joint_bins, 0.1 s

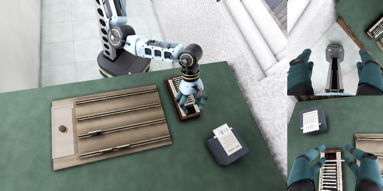R joints 42 31 -12 76 15 -84 133, 650 -441 134, 50 -30 -81, -65 -75 -12, 46, tips 19 -31 131, 19 31 131, -19 31 131, -19 -32 131. L joints 120 6 -99 65 -61 98 -32, 494 -4 336, 0 0 -100, 0 -100 0, 112, tips 19 66 131, 19 -66 131, -19 -66 131, -19 66 131. Torso joints 679. Base. Camera 556 -771 759, -14 38 -92, 84 54 10

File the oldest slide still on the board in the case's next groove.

129 126 126 127 127 128 130 106 128 128 128 128 128 128 128 128 128 128 128 128 128 128 128 128 128 128 128 255 128 128 128 128 128 128 128 128 128 128 128 128 128 128 128 128
